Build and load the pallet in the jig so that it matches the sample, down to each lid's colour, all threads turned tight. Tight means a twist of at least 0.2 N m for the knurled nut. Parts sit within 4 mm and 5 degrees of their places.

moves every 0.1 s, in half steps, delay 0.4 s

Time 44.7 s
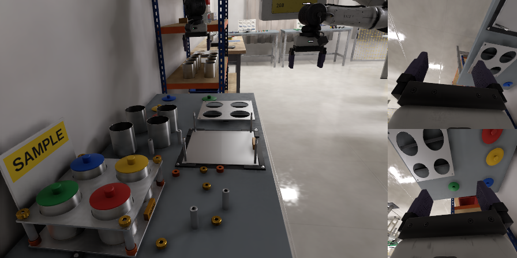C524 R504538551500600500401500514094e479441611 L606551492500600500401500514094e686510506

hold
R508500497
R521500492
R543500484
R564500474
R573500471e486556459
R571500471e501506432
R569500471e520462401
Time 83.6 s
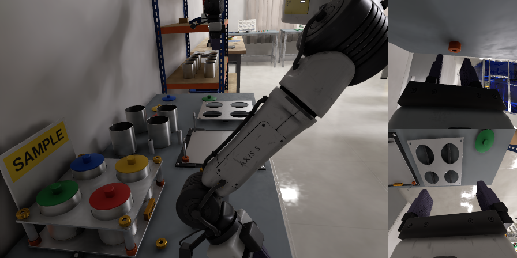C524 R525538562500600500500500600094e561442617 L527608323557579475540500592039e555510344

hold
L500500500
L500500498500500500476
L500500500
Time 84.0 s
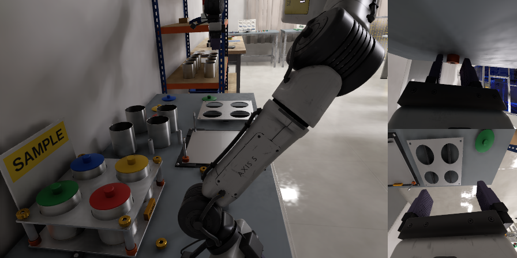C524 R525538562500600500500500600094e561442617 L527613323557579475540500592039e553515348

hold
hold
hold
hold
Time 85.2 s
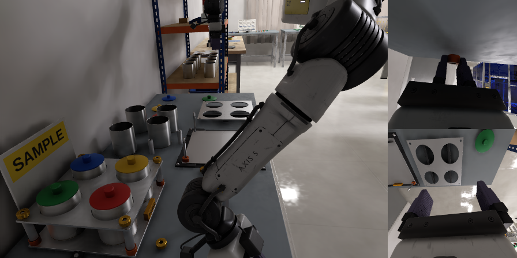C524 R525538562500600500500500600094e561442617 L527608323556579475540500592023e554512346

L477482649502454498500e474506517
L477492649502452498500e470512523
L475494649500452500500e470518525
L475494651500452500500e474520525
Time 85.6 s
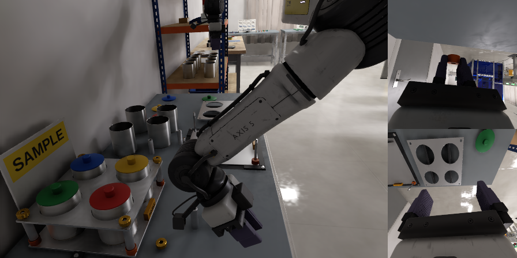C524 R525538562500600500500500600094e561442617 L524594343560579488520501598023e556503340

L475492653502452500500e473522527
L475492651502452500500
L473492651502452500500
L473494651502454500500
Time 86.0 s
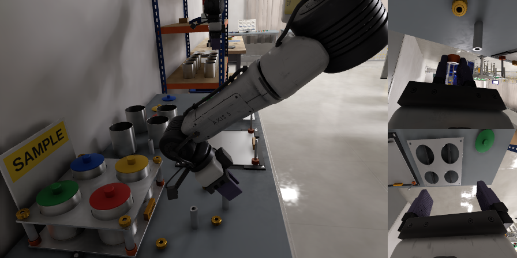C524 R525538562500600500500500600094e561442617 L519592374561579508486501599023e550506345

L473492651502454500500e470526539
L473492651500452500500e466524544
L471492650500452500500e469526547
L471492650502452500500e469530551
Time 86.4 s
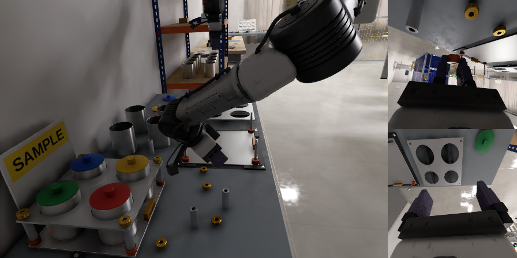C524 R525538562500600500500500600094e561442617 L514591400556579525458500591023e546510350

L471492650502452502500e467530556
L471492650500452502500e466528562
L471492650500452500500e465526570
L469492650502452500500e463524576
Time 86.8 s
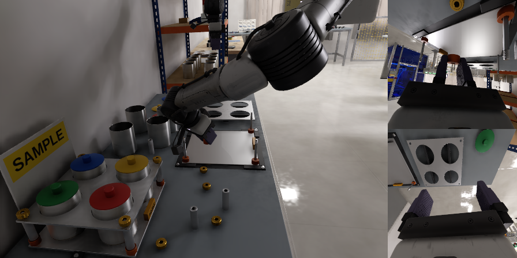C524 R525538562500600500500500600094e561442617 L508589431545579542431501573023e540515358

L470492646502454502500
L473492629500458502500
L477494609500464502500
L484496578500474500500
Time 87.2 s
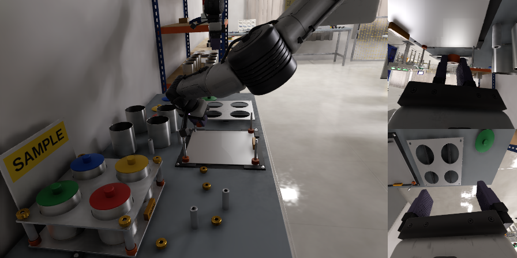C524 R525538562500600500500500600094e561442617 L502587461529579554411501546023e532520371

L491498549500484500500
L494500523
hold
hold
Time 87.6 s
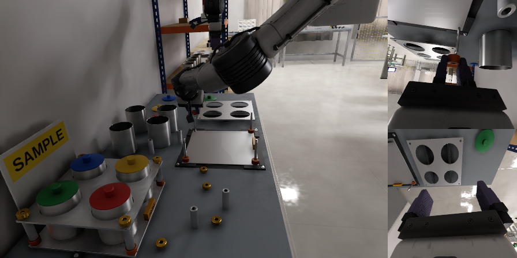C524 R525538562500600500500500600094e561442617 L497586486512579560402500520023e526524387

hold
hold
hold
hold
L501502510
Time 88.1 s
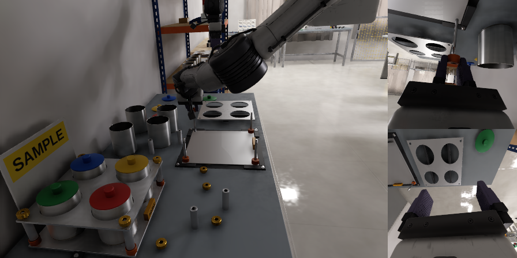C524 R525538562500600500500500600094e561442617 L496586490510579561401500515023e525525392

L502504522
L505506530e494502523
L505508526e494500521
L501510514
L498512504
L500512500
L500514500
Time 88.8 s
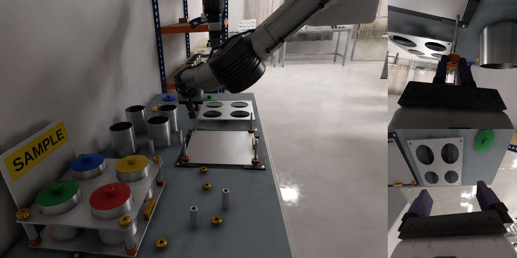C524 R525538562500600500500500600094e561442617 L497587495510579561401500515023e524526396

L500524500
L500534500
L502526500
L500510500500498500500
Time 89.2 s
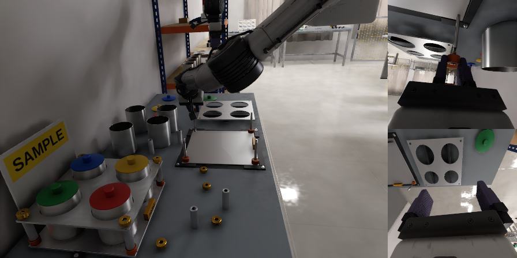C524 R525538562500600500500500600094e561442617 L497589496510579560401500516023e524527397

hold
hold
L500514500
L500532500
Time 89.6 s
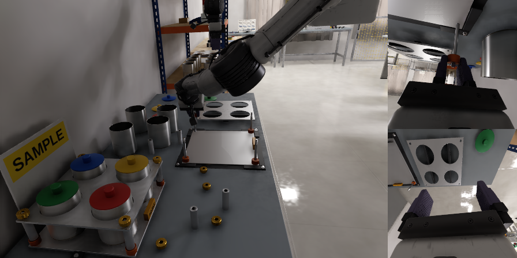C524 R525538562500600500500500600094e561442617 L497594496510579561401500515023e526530399

L500554500
L500566500
L500560500
L502544500e510516521
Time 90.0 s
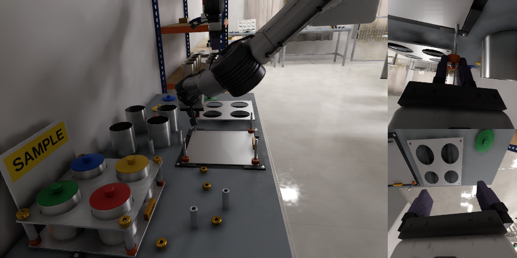C524 R525538562500600500500500600094e561442617 L497596496509579561401500515023e527531400

L500528500e503508514
L500516500500500500511e503504508
L500506500
hold
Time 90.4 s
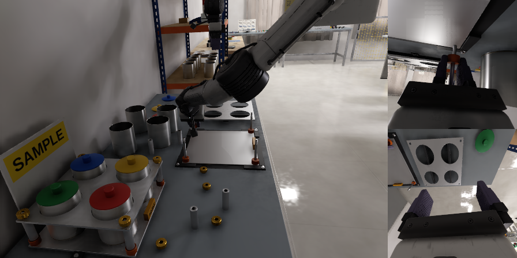C524 R525538562500600500500500600094e561442617 L497607496510579561401501515023e530536404

hold
L500500500
hold
hold
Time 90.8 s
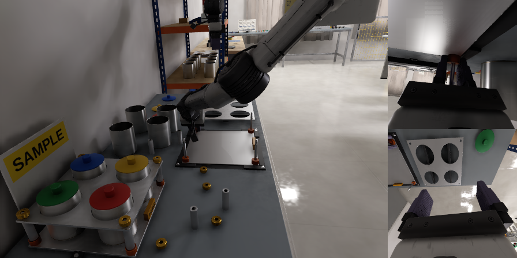C524 R525538562500600500500500600094e561442617 L497611496509579561401500515027e531537406

L500488500
L500470500
L500440500
L498416498
L498396500e470450459
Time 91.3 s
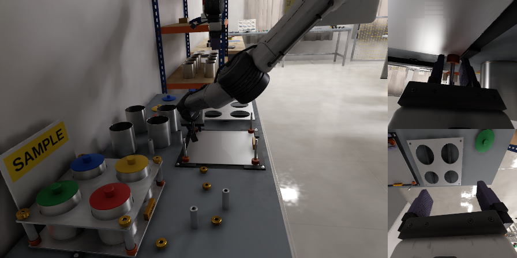C524 R525538562500600500500500600094e561442617 L497611496509579561401500515034e531537406

L500392496e468446461
L504412483498502500500
L508444461494504501500
L513480428488506501500
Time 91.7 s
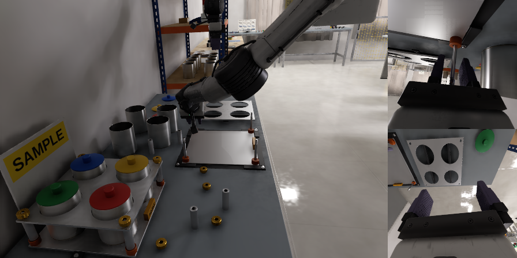C524 R525538562500600500500500600094e561442617 L497600496509579561401500515034e527532401

L516504396484506504500
L521520371480508504500e523472413
L526522361478510502500e529466411
L524520359478510504500e535464412
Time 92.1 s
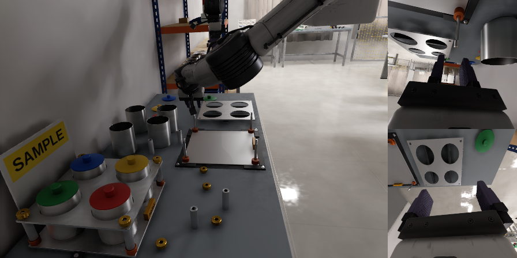C524 R525538562500600500500500600094e561442617 L498582492509580559401500516034e523523392

L522522357478510504500e540466416
L524524357476508504500e542466421
L524520357476508504500
L522518359479510506500
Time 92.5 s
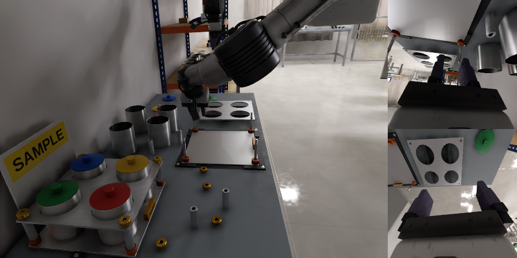C524 R525538562500600500500500600094e561442617 L502585464510588546402500522034e529515370

L522520357479510506500
L524522357477510506500e554466440
L522520357477508506500e553464446
L520518359479508508500e555466450
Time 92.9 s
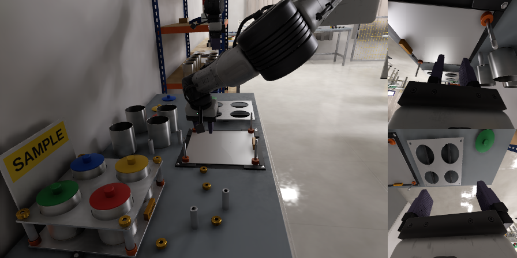C524 R525538562500600500500500600094e561442617 L507588438509594532404500527034e537510358

L522518361479508508500e558470454
L522516377480508506500e551472463
L516514398484508506500
L509510429488506505500
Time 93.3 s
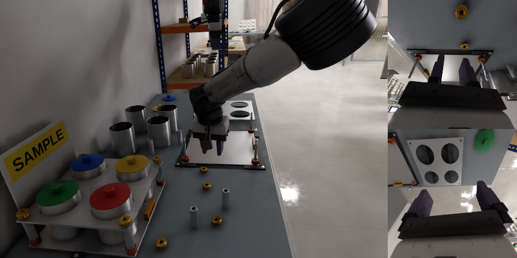C524 R525538562500600500500500600094e561442617 L512593405505599515406500534034e551501342

L508508455492502503500
L504502480
L499500494
hold
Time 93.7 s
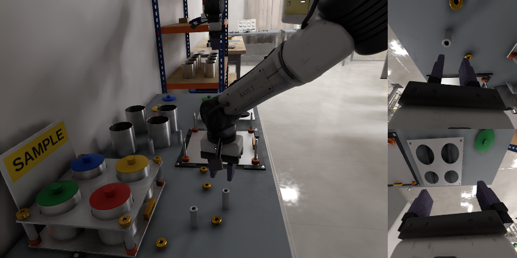C524 R525538562500600500500500600094e561442617 L515596383501600503408500539034e559497337

hold
hold
L500510498
L500524498
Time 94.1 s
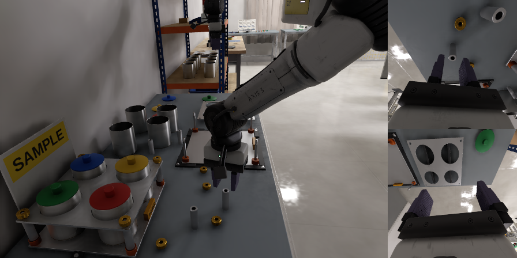C524 R525538562500600500500500600094e561442617 L516597377500600500408500540034e561496335

L500542500
L500552502
L500546500
L500532500
L500516500
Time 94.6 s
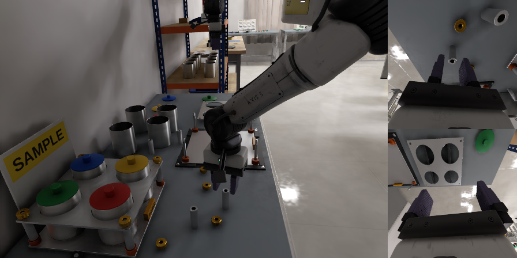C524 R525538562500600500500500600094e561442617 L516600377500600500408500540034e561498336

L500506500
hold
hold
L500500500500500500476
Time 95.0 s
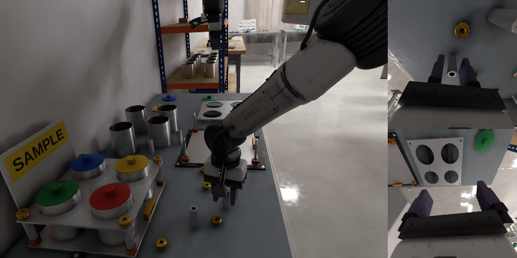C524 R525538562500600500500500600094e561442617 L516608377500600500408500540034e558503339

hold
hold
hold
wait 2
L500492500
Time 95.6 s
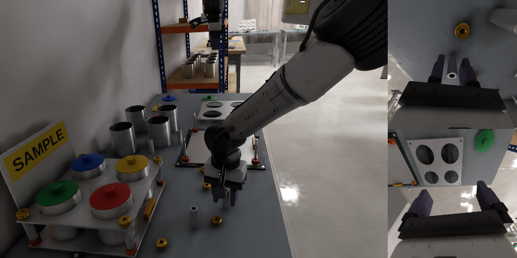C524 R525538562500600500500500600094e561442617 L516609377500600500408500540030e558503339

L500478500
L491462513500502500500
L480448538500506500500e486480499
L465442572500510500500e463486514
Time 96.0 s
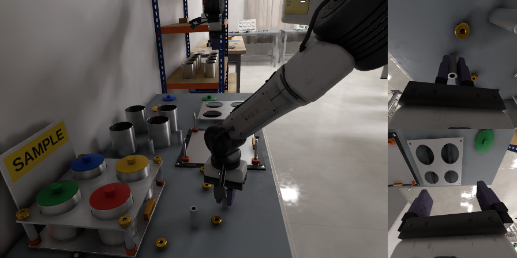C524 R525538562500600500500500600094e561442617 L516609377500600500408500540018e558503339

L450444602500514500500e443500532
L442450620500514500500e426510548
L440452627500516500500e419510558
L438450627500516500500e416508567
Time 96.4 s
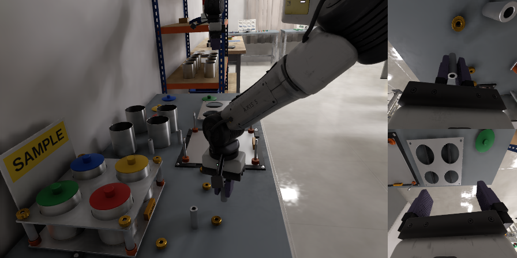C524 R525538562500600500500500600094e561442617 L514600382500600500409500542018e556500339

L440450625500516500500e417504575
L444454618500516500500
L448458606500514500500
L462468580500510500500
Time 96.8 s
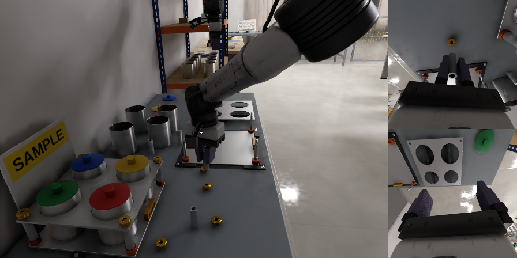C524 R525538562500600500500500600094e561442617 L503591403500600500414500550018e544501347

L475478553500506500500
L487488527500504500500
L495496511
hold
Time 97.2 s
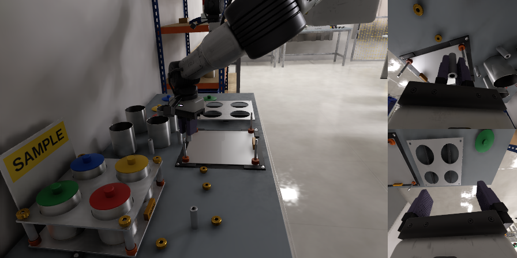C524 R525538562500600500500500600094e560442617 L492581427500600500420500560018e528502362

hold
hold
hold
hold
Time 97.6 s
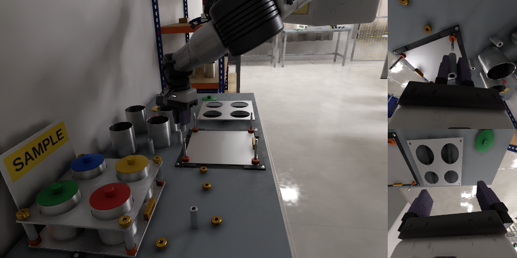C524 R525538562500600500500500600094e561442617 L488578435500600500422500562018e524502368

hold
L500510500
L500520500
L500526500
L498524500e499506506
L498518500
L500514500
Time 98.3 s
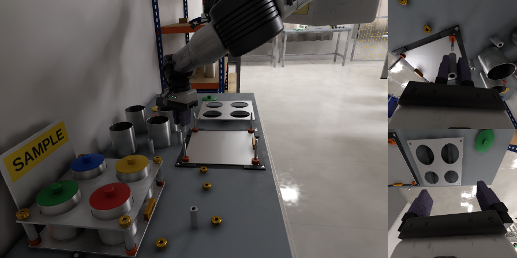C524 R525538562500600500500500600094e561442617 L488579435500600500422500562018e524502368

L500514500
L500516500
L500524500
L500532500
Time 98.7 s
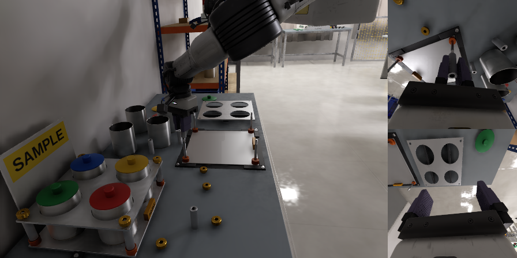C524 R525538562500600500500500600094e561442617 L488584435500600500422500562018e524504370

L500524500
hold
L500500500
hold
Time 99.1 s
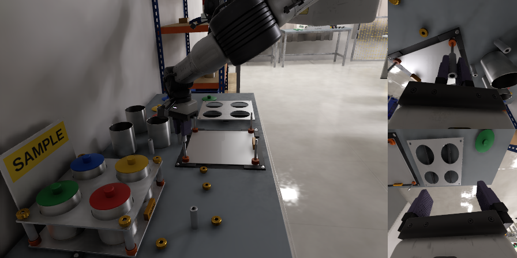C524 R525538562500600500500500600094e561442617 L488589435500600500422500562018e524507371

L500502500
L500512500
L500524500
L500540500
L500552500e502522516
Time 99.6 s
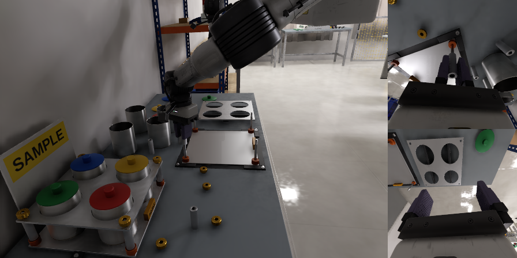C524 R525538562500600500500500600094e561442617 L488590435500600500422500562018e525508372

L502548500
L500534500
L500520500
L500514502500500500512
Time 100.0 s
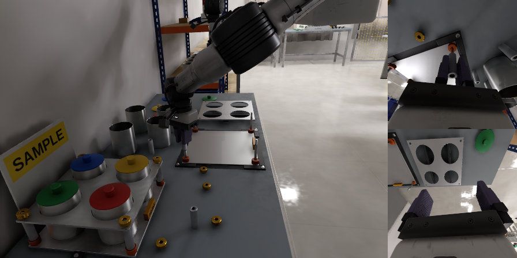C524 R525538562500600500500500600094e561442617 L488597435500600500422500562018e525511373

hold
L500502500
hold
hold
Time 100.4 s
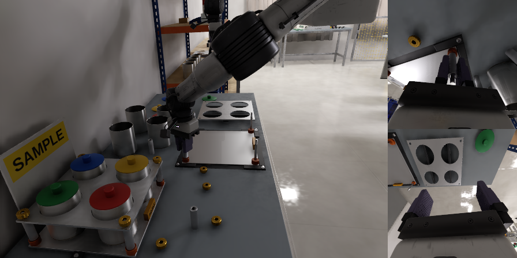C524 R525538562500600500500500600094e561442617 L488604435500600500422500562018e525515376

hold
hold
hold
L500486500
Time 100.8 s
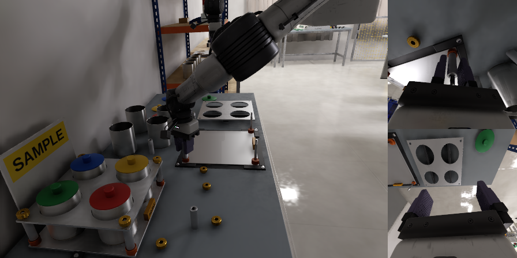C524 R525538562500600500500500600094e561442617 L488604435500600500422500562030e525515376

L500468500500500500505
L498438500
L500418498e495454470
L501420488e499452466
L503438472500500500500e508460461
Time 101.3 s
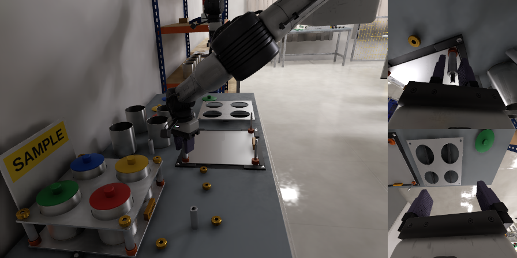C524 R525538562500600500500500600094e561442617 L488602435500600500422500562030e525514376

L508472439e525472447
L511502406e540482438
L514522378e555486428
L514528364e563486427
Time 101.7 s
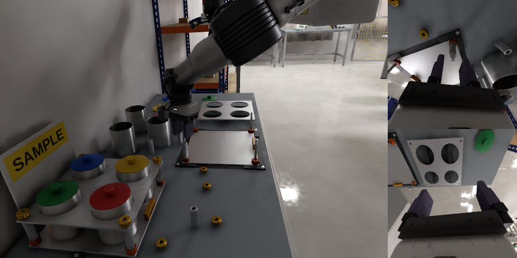C524 R525538562500600500500500600094e561442617 L488587433500600500422500562035e525506370

L516528356e565484431
L516528356e564484439
L516526356e561486448
L514526360e558488456
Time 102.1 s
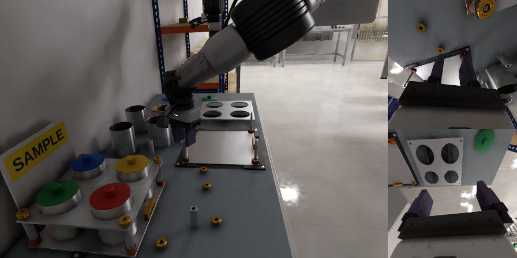C524 R525538562500600500500500600094e561442617 L490587413500600500422500562035e532502358

L513524374e545490467
L512520394
L509514427
L505508453
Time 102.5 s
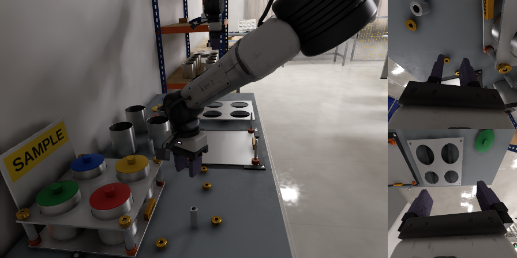C524 R525538562500600500500500600094e561442617 L494593383500600500422500562035e545499345

L500504480
hold
L500500500
hold
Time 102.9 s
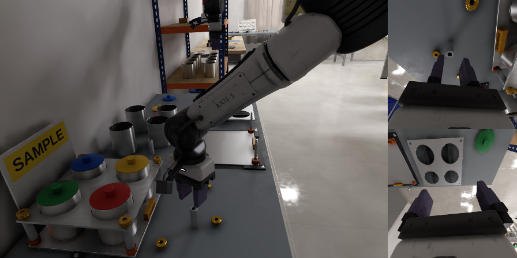C524 R525538562500600500500500600094e561442617 L496597364500600500422500562035e553498340

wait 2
L500510500
L500524500
L502542500
L502552500
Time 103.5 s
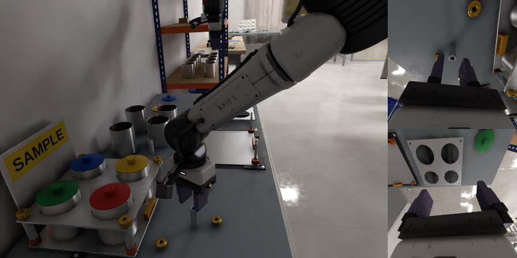C524 R525538562500600500500500600094e561442617 L496597362500600500422500562035e554498339

L500546500
L500532500
L500516500
hold
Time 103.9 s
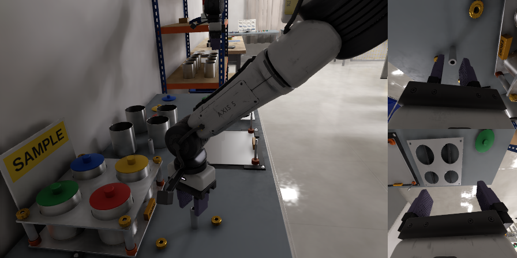C524 R525538562500600500500500600094e561442617 L496601362500600500422500562035e553500341

hold
hold
L498500500500500500475
hold
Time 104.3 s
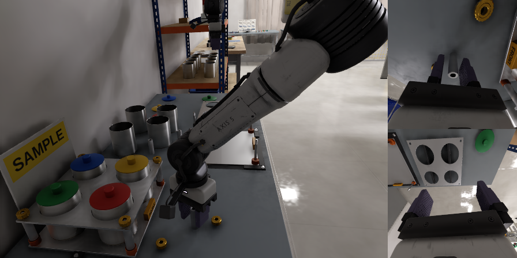C524 R525538562500600500500500600094e561442617 L496609362500600500422500562035e551505344

L500500500
hold
hold
hold
hold
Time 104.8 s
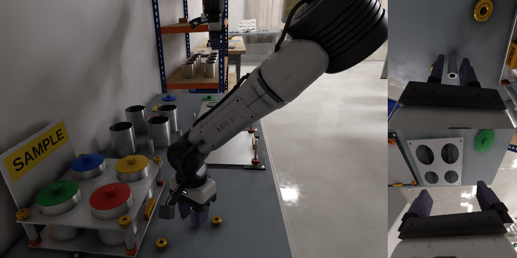C524 R525538562500600500500500600094e561442617 L496609362500600500422500562035e551505344

hold
L500494500
L500482500
L505466508e505476487
